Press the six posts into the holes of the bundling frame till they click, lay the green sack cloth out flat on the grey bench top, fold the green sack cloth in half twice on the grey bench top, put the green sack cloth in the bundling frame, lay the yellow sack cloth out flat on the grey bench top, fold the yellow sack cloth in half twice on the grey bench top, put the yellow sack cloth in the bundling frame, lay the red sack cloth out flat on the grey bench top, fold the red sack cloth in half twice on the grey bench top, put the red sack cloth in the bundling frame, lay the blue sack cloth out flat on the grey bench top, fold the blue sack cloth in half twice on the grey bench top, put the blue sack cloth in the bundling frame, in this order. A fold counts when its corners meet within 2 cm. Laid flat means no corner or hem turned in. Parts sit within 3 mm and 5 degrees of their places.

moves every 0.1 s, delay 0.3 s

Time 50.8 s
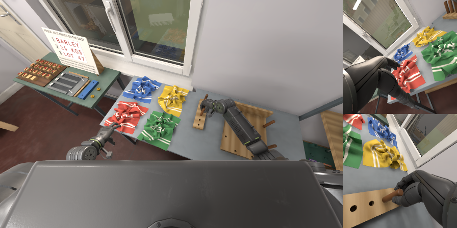C563 R557668341500600500456500590013t513524605i520550606m505550606r491534555l482533550e593615251 L428652292503598521487521403081t513511603i520411604m505410605r492467556l482467550e426608187 E500562

Rl501500498
Rr500500498l501500498
R500492500r500500498
R500480500
R506469493500501500500r500500498l500500498
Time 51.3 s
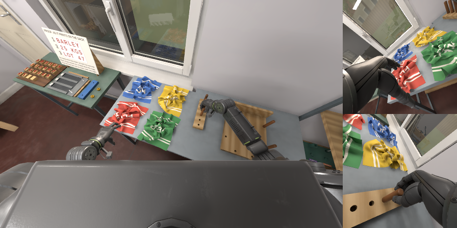C563 R557668341500600500456500590011t513527605i520551606m506550606r492534552l483533548e593615251 L428652292503598521487521403081t513511603i520411604m505410605r492467556l482467550e426608187 E500562

R516466482500502500500
R529473468500504500500
R541484457500506500500t501513496i498493498m499493497r500501498l500500498
R548493450500507500500t501515495i498492497m499492496
R551498447500507500500r500501498l500501499
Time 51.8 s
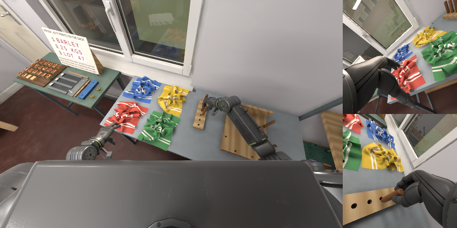C563 R561658336500600500458500591011t513527605i520551606m506550606r492534550l482533545e600612246 L428652292503598521487521403081t513511603i520411604m505410605r492467556l482467550e426608187 E500562

R551500446499507500500l500501499e531468444
R551500446499508500500r500501499
R551500446499508500500l500501499
R551500446500508500500
R551501446500507500500
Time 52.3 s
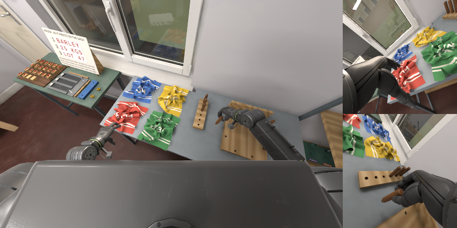C563 R581656315500600501468499595011t513527605i520551605m505549605r492535547l482534543e613600224 L428651292503598521487521403081t513511603i520411604m505410605r492467556l482467550e426608187 E500562

R552501446499508499500
R552501447499508499500e498465454
R552500447499508499500e487478453
R552500447499508499500e476490452
R552500448500508499500e468501454
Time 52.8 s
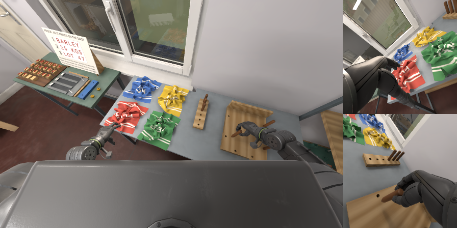C563 R603656293499600501479499598011t513527605i520551605m505549605r492536547l482535543e618583203 L428651292503598521487521403081t513511603i520411604m505410605r492467556l482467550e425608188 E500562

R546500452500507499500e466508462
R538501460500506499500e469512472
R526501472e477511482
R515501484e487507491
hold
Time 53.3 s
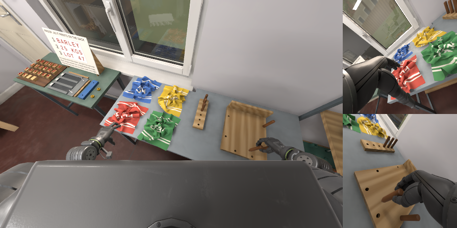C563 R622656274499600501489499599011t513527605i520551605m505549605r492536547l482535543e607582186 L428651293503598521487521403081t513511603i520411604m505410605r492467556l482467550e426608188 E500562

Rt500511496i499495498m500495498
hold
hold
Rt500511497
hold
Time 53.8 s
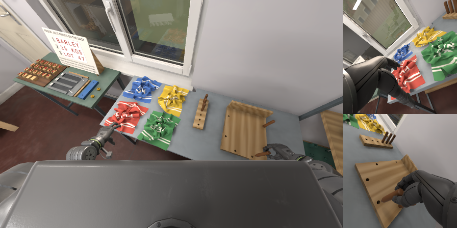C563 R626656269500600501490499600011t513527604i520551605m505549605r492536547l482535543e604584184 L428651292503598521487521403081t513511603i520411604m505410605r492467556l482467550e426608188 E500562

R499500501
R498500502
hold
hold
hold
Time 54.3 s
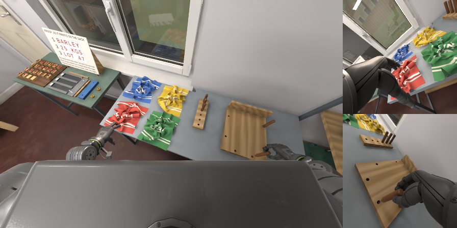C563 R626656269500600501490499600011t513526604i520551605m505550605r492536547l482535543e604584184 L428651292503598521487521403081t513511603i520411604m505410605r492467556l482467550e426608188 E500562

R500509500e494511502
R501517499e488521504
R500520499e486524505
R500518499e487521505
R499514500e489517504
R499511500e490515504
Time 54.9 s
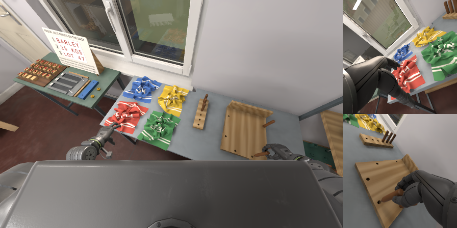C563 R626660269500600501490499600011t513526604i520551605m505550605r492536547l482535543e601589185 L428651292503598521487521403081t513511603i520411604m505410605r492467556l482467550e426608188 E500562

R499507500
hold
hold
hold
R500503501
